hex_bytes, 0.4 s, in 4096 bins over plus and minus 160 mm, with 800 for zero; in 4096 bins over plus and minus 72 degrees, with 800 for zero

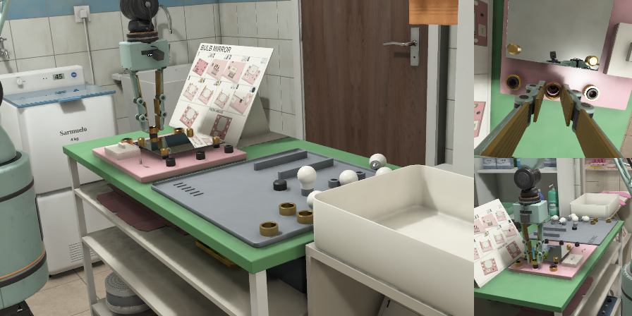R -275 361 1701, 0 100 0, -84 0 -54, 32. Base. Camera 430, -2 27 96, 100 7 0

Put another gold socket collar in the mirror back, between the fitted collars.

800804868800800800DEF800800800
